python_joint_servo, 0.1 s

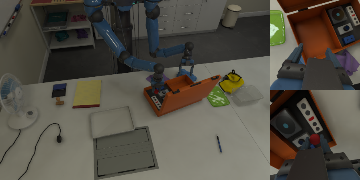R joints -42 41 65 0 -107 48, 515 171 115, 0 0 -100, -11 -99 0, 36. L joints 54 1 123 34 -108 -55, 397 442 136, 55 -17 -82, -29 -96 0, 80. Torso joints 618. Base. Camera 1444 -143 1182, -67 11 -74, 16 99 0
right.servo_j([-0.727, 0.719, 1.141, -0.003, -1.860, 0.838])
right.gripper.move(0.036)
left.servo_j([0.934, 0.023, 2.152, 0.601, -1.886, -0.956])
left.gripper.move(0.080)
torso.move(0.618)
base.move(0.000, 0.000, 0.000)

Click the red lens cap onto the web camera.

right.servo_j([-0.798, 0.787, 1.006, -0.003, -1.792, 0.840])
right.gripper.move(0.000)
left.servo_j([0.935, 0.023, 2.151, 0.602, -1.886, -0.956])
